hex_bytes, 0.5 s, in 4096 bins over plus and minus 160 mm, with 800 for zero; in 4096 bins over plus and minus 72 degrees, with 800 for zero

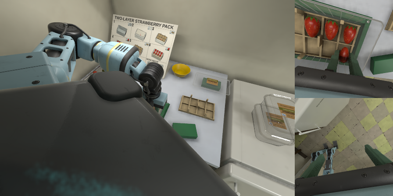R 426 326 -225, 0 100 0, 60 0 -80, 110. L 27 484 329, 6 100 -2, 90 -6 -42, 26. Base. Head 53 50. Camera 526, 0 76 65, 100 0 0

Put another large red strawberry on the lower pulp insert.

8008008008008008000008007FD817800800800B9D800800800800800
